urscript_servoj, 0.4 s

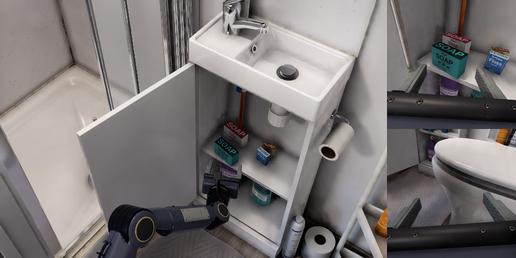R joints -17 53 -12 125 123 60 -13, 426 60 36, 37 87 -32, 92 -32 20, 110. L joints 54 56 18 64 34 -47 130, 519 792 55, 32 92 -23, 94 -33 0, 86. Torso joints 20. Camera 308 -80 1289, 8 65 -76, 99 -14 -1
servoj([-0.3048, 0.9309, -0.2123, 2.1773, 2.1461, 1.0484, -0.2236]) # right
rq_move(0) # right
servoj([0.9493, 0.9689, 0.3118, 1.1126, 0.5962, -0.8217, 2.2608]) # left
rq_move(56) # left
set_torso([0.020])

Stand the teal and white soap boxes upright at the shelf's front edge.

servoj([0.9423, 0.9927, 0.3076, 1.0829, 0.5846, -0.8307, 2.2683]) # left
